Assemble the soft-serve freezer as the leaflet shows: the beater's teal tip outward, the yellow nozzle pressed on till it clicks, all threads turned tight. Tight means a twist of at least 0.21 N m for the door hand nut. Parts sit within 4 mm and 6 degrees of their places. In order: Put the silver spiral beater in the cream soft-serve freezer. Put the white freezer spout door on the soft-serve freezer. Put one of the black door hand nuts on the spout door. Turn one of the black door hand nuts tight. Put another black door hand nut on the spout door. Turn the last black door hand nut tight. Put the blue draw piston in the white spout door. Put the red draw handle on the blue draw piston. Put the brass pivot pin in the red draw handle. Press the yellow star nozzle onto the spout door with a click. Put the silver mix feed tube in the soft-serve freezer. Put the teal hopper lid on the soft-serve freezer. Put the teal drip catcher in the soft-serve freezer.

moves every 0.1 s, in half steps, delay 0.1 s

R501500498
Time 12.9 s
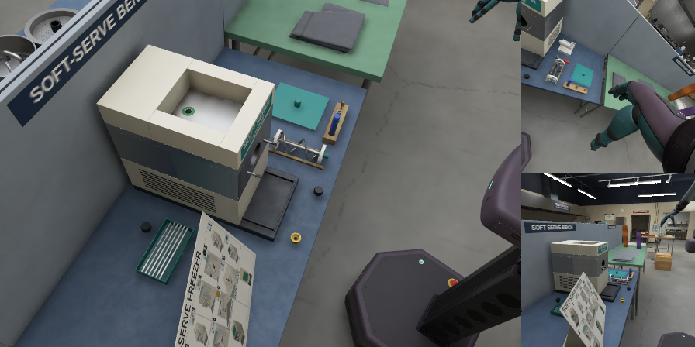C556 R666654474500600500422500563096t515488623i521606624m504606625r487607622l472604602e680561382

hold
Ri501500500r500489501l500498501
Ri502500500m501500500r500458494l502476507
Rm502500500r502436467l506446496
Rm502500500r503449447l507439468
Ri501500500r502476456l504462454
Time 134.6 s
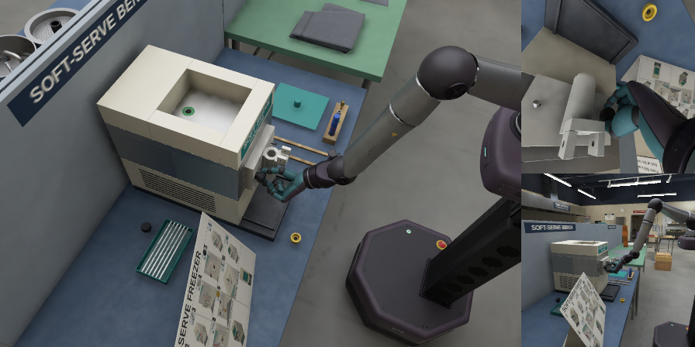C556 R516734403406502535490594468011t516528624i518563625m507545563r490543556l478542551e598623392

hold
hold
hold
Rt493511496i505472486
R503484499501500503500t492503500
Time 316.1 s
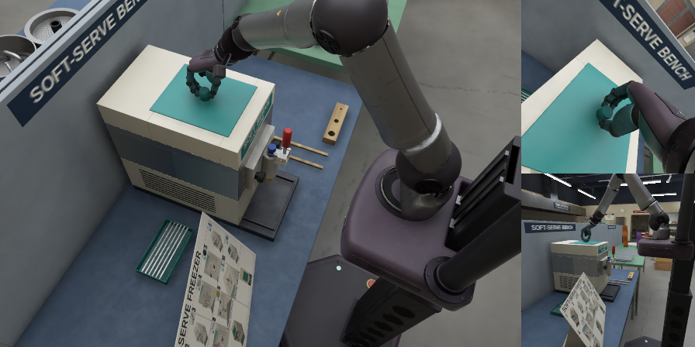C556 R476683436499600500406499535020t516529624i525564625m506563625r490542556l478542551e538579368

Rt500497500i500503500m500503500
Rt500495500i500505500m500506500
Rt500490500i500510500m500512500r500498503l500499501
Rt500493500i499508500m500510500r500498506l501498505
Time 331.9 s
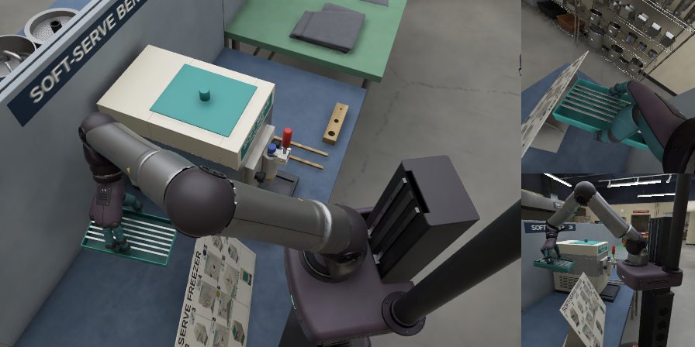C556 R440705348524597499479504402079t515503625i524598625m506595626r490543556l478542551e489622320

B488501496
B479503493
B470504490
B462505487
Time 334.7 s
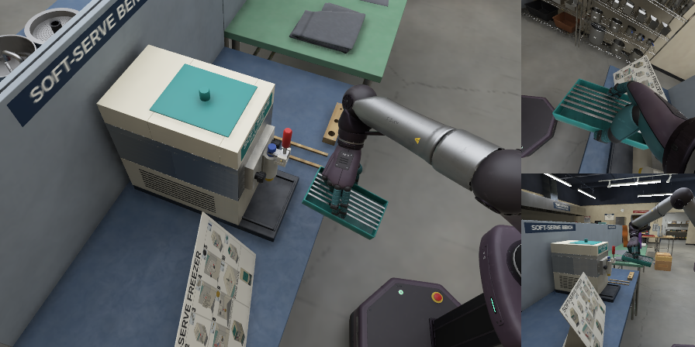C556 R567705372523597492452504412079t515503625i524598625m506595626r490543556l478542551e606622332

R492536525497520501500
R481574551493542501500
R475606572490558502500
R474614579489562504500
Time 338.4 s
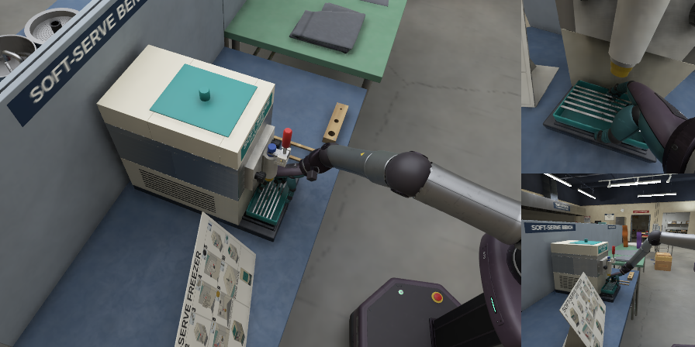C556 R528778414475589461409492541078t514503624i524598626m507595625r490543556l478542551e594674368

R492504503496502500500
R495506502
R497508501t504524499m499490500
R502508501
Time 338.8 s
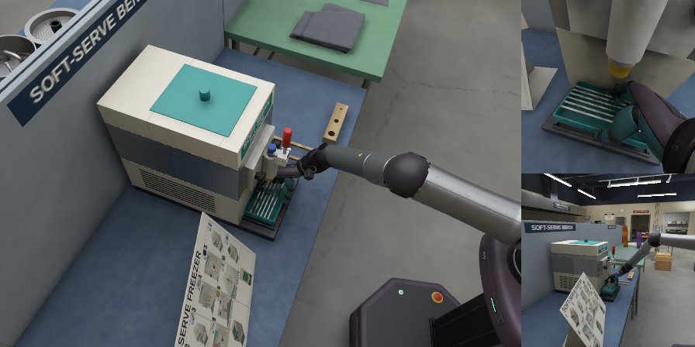C556 R527779415475588460410494543078t514503624i524598626m507595625r490543556l478542551e594676369

R504508502
R504508502502500501500
R502508501503500499500
R501508498504500500500
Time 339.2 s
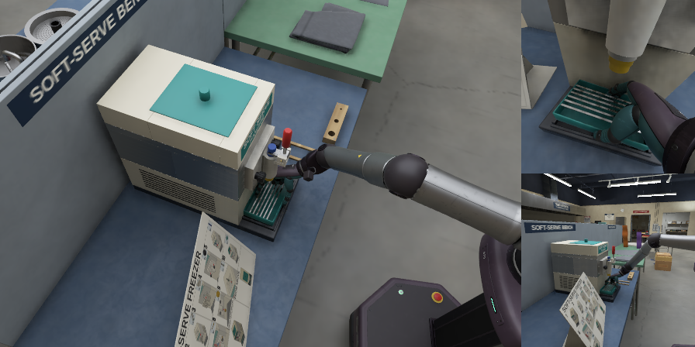C556 R527781415475588460410494543078t516503625i523598626m506595626r490543556l478542551e594678370

R501508498504500500500t501524499
R500510496504500500500
R500510496
R502510496
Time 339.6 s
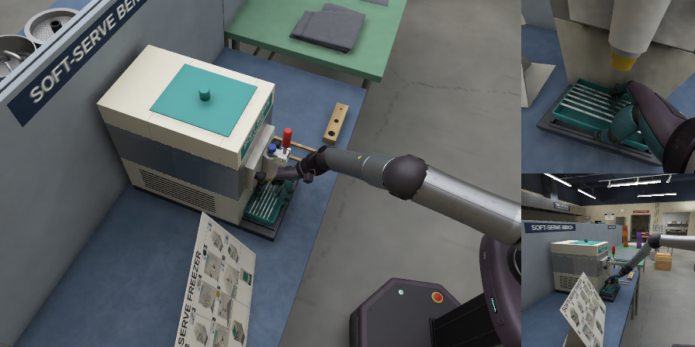C556 R527782415475589462410493542078t516503625i523598626m506594626r490543556l478542551e594679369

R501498498500500500500t499524499
hold
hold
R503498499
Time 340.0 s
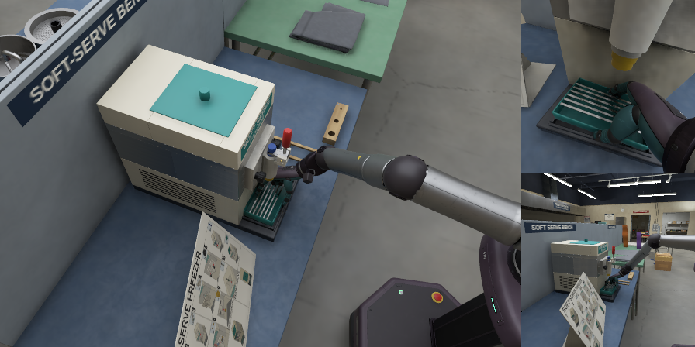C556 R526782415475589462410493542078t516503624i523598626m506593626r490543556l478542551e594679369

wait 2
R503498499500500500500
R503502499
R504504500
R504508500t499524499m501492500
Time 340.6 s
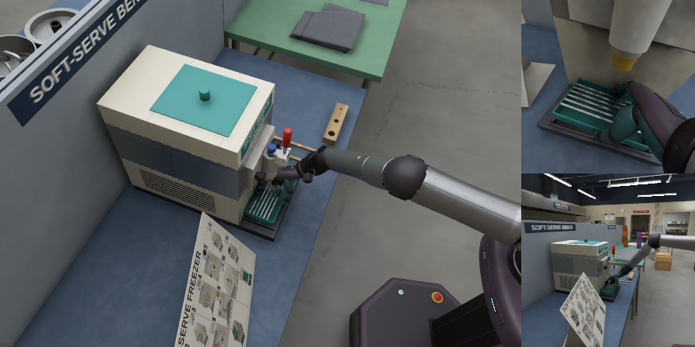C556 R527782415476589461410494542078t516503625i523598626m506593626r490543556l478542551e594678369

R504512500
R504512500
hold
R503498499t497524499
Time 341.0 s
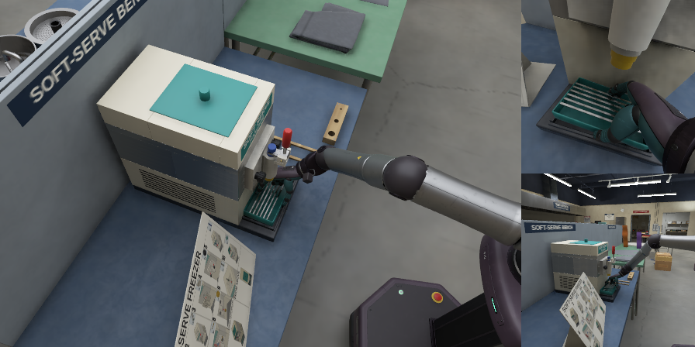C556 R527783415476589461410494542077t517504625i524599625m507593626r490543556l478542551e594679370

R503496499
hold
hold
hold
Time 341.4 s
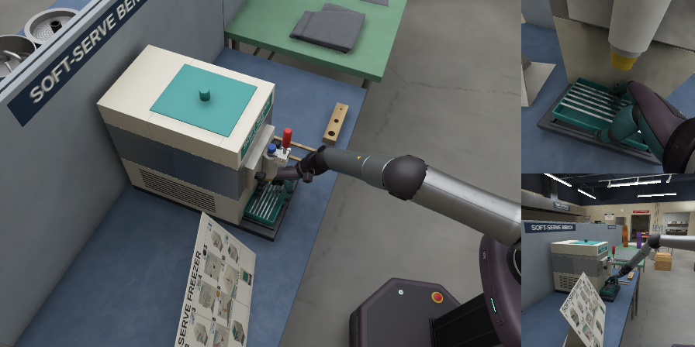C556 R527782415476589461410494542077t516504625i524599625m507593626r490543556l478542551e594679369

hold
R504500500
R506504501
R506508501
R506512501
R504514500
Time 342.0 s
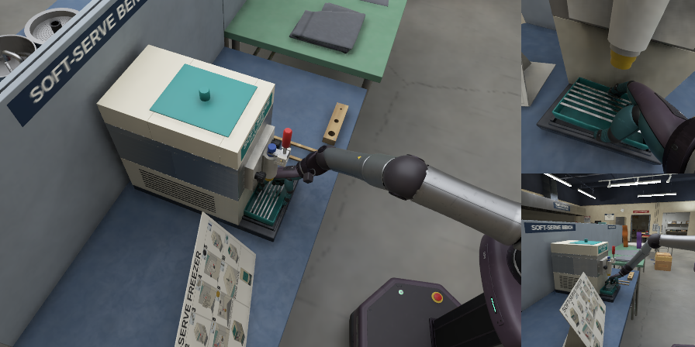C556 R527782415476589461410494543077t516504625i524599625m507593626r490543556l478542551e594679369

Rt496523498i499486502m501493499
R502496501
R503496499
hold
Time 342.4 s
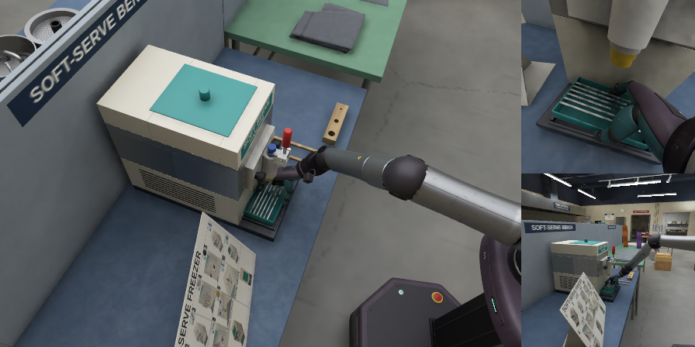C556 R527783415476589461410494542077t516504625i524599625m507593625r490543556l478542551e594679370

hold
Rt500523499
hold
hold
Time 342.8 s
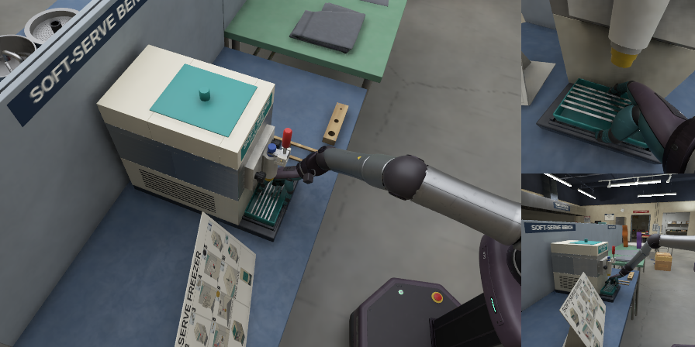C556 R527783415476589461410494543077t513504624i524599625m507592625r490543556l478542551e594679369

R503498499501500498500t502523499
R503500499500500496500
R501502498501500494500
R501502498
R500502500502500496500
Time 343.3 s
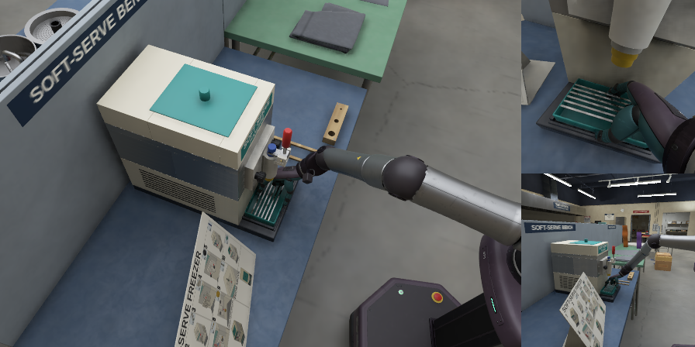C556 R527783415477589461410496543077t513504625i524599625m508592625r490543556l478542551e594679369

Rt503524499i498486502
hold
hold
R503498499t503519500i498489502m499495500
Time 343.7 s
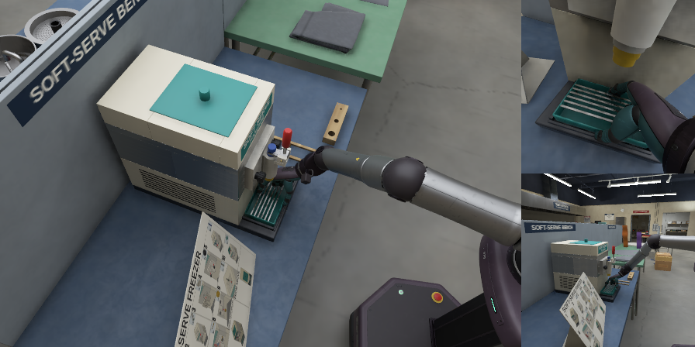C556 R527784415479590462410497542077t514504625i524598626m508592625r490543556l478542551e594679369

R504498497499500502500t501507500i499496501m500498500
Rt500499500i500501500m500501500
R504494500t500497500i500503500m501503500
R508476506t500496500i500504500m501504500
R515456514i500502500
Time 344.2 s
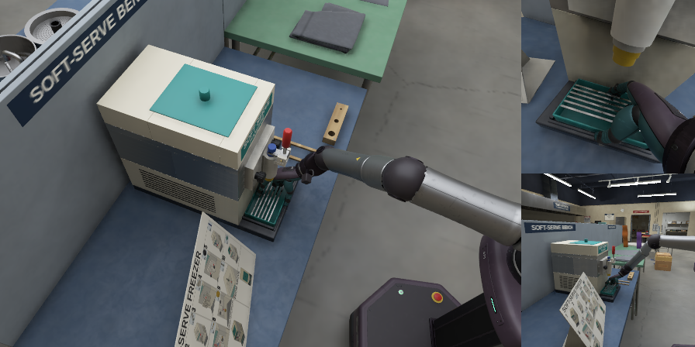C556 R527784415479590462409497542081t514502624i524601625m507594625r490543556l478542551e594679369

R526442515500500500500
R542438510m499502499
R563444496m499502499
R581450481
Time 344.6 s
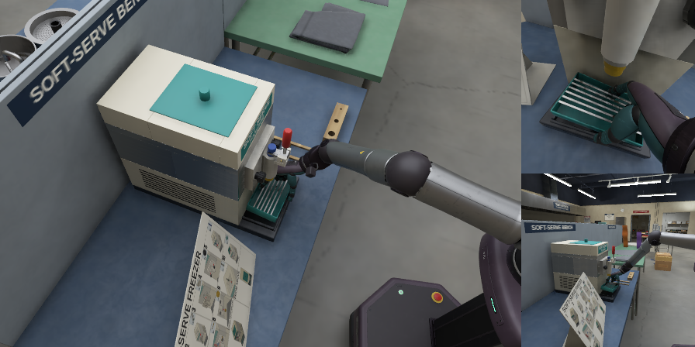C556 R530776417479590461409497542088t514499624i524605625m509598626r490543556l478542551e594673369

R596456470
R604460467i498494502m497495500
R608464465i498492503m496492500
R609466466i497490503m495488500
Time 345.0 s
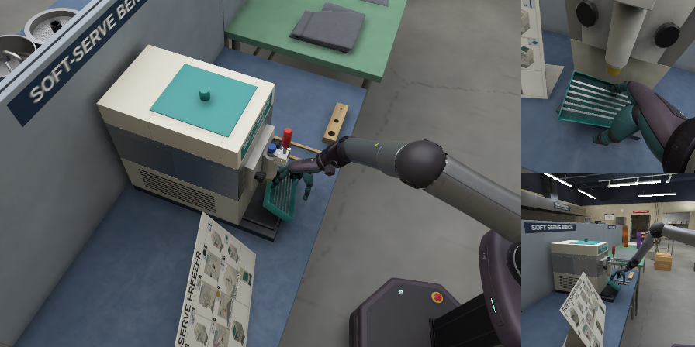C556 R543767412477590462409495541094t514499624i526609623m511606625r490543556l478542551e595659366

R608466465i498491503m494487500e512442481
R596464466i499494502m495489500
R564470472i501501500m498495500
R536482482i501503499
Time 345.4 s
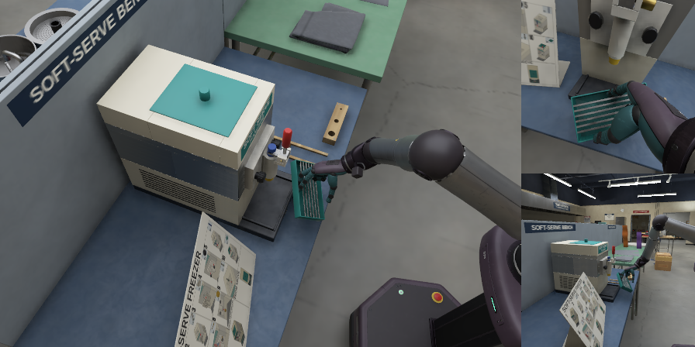C556 R560762407478590462410496543083t514499624i522597627m506596625r490543556l478542551e598649364

Ri502506498
Ri502507498m500498500
Ri502509497
Ri503510497m501499500
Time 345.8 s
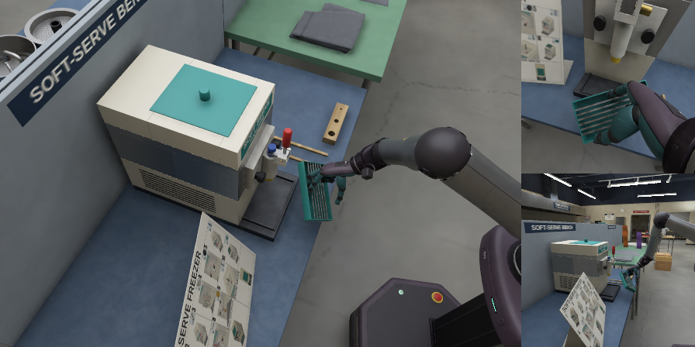C556 R564760405479590461410497542082t514498624i522595627m505594625r490543556l478542551e598646363

Ri503511497
Ri503511496m502498500
Ri502510496
Ri502509497
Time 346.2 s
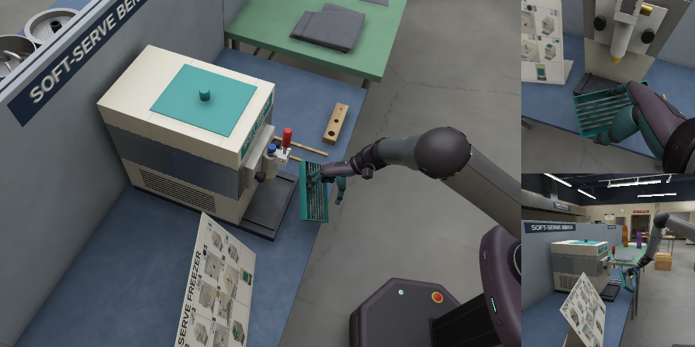C556 R564760405479590461409497542086t514498624i524601626m507598625r490543556l478542551e598646363

hold
hold
hold
Ri502504499m500494501
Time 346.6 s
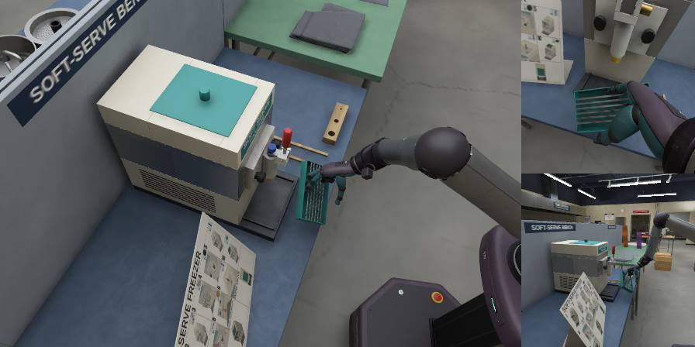C556 R564760405479590461409497542089t514498624i524605625m508599625r490543556l478542551e598646363

hold
Ri501503499
Rm499494500
R502498501
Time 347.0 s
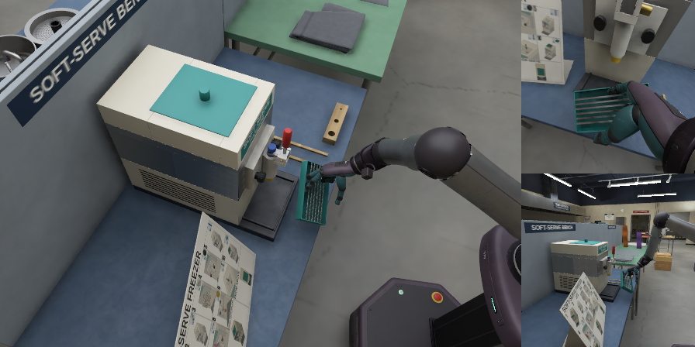C556 R564760405479590461409497542088t514499624i525604625m508598625r490543556l478542551e598646363

R502508505
R503520513i501504499
R503528517
R502532519
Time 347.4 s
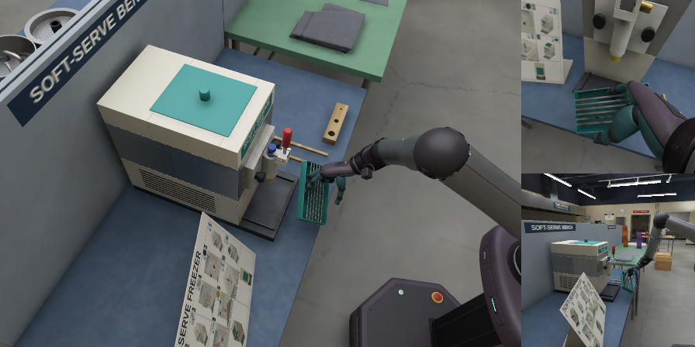C556 R564762405479590461409497542087t514499624i524603625m508597625r490543556l478542551e598648364

R500532518i501504499
R502532519m499495500
R501532516
R501530516
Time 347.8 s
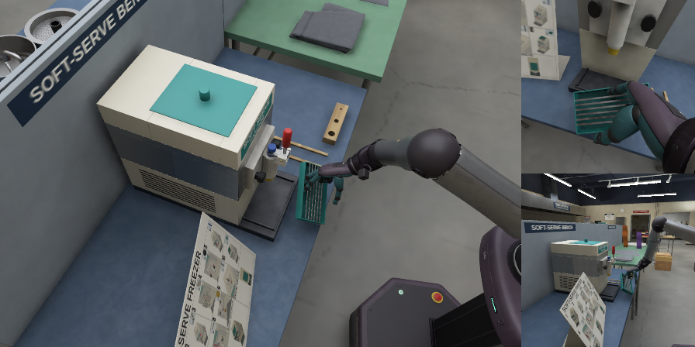C556 R564767409479590461409497542087t514499624i524603625m508597625r490543556l478542551e598653367

R502528514i502504499
R501524516
R502522514
R500518513
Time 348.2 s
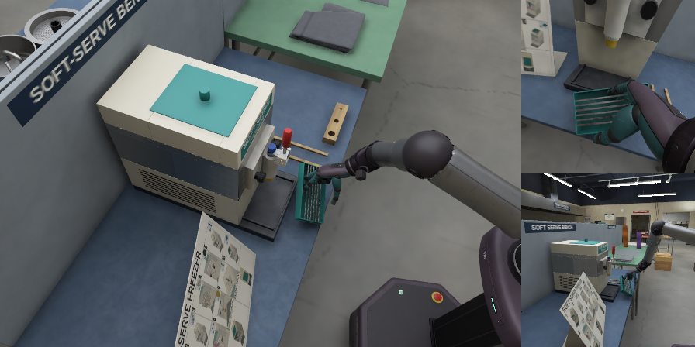C556 R564773411479590461409497542086t514499624i524603625m507597625r490543556l478542551e598658370

R503520513
R500518513
R502518514
R501518512
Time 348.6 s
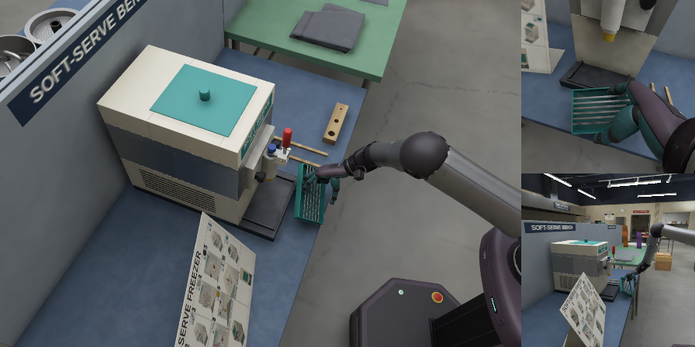C556 R564776414479590461409497542086t514499624i524603625m507596625r490543556l478542551e598662373

R503518513m500497500
R504518511
R504518511i501503499
R502516510m500498500
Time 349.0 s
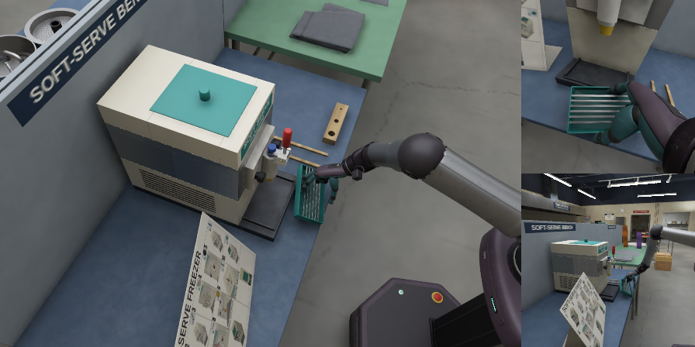C556 R564780416479590461409497542086t514499624i525604625m507596625r490543556l478542551e599666375

R501510507
Ri500502499
hold
Ri500501500m501499500
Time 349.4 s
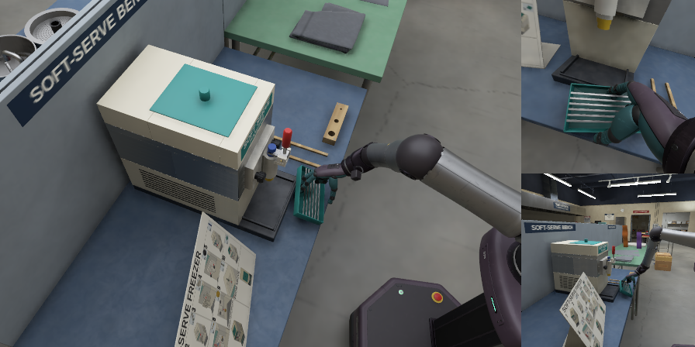C556 R564782418479590461409497542087t514499624i525604625m507596625r490543556l478542551e599668376

hold
Ri500501500
hold
Rm500499500
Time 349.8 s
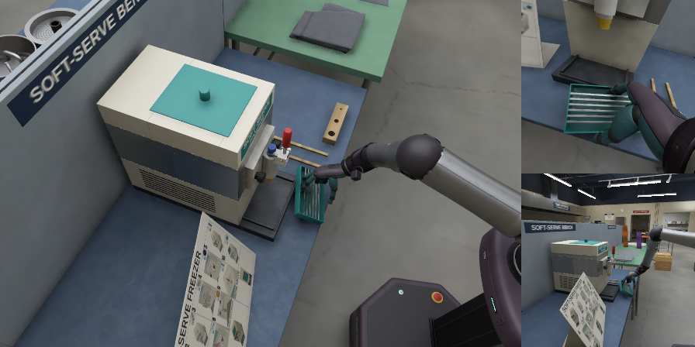C556 R564782418479590461409497542087t514499624i525604625m508596625r490543556l478542551e599668376

Ri499500500
R503498499500502500500m500500499
R504500496500506500500
R506502492500512500500i500499500
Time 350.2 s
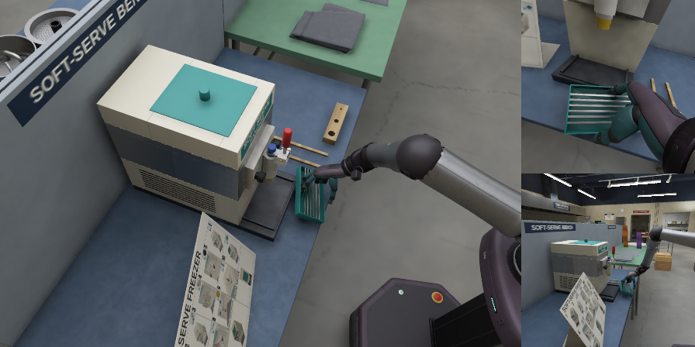C556 R564782418479590461410497543087t514499624i524604625m508596625r490543556l478542551e599668376

R508502488502516501500i500497501
R510504489502518501500i500496500m500500501
R509506491502514501500i500495500
R507508495500510500500
